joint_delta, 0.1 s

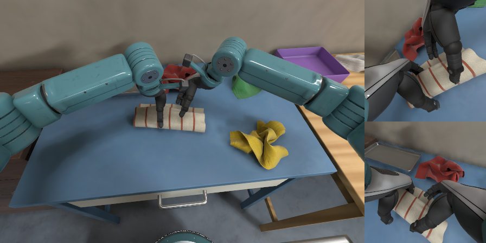R joints 75 30 -69 94 68 -70 74, 541 -40 839, -37 50 -78, 91 0 -42, 80, tips 15 -1 125, 21 94 126, 4 94 125. L joints 81 16 -77 89 54 -90 69, 527 27 817, -34 0 -94, -94 1 34, 76, tips 15 -1 124, 21 -93 126, 4 -92 125. Torso joints 218. Base. Head -6 54. Camera 179 -7 1261, 58 -6 -81, -10 -99 0

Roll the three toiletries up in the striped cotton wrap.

R489497495497489510500501t500500500i500500500m500500500 L500500500500500500500499t500500500i500499500m500500500 B500500500
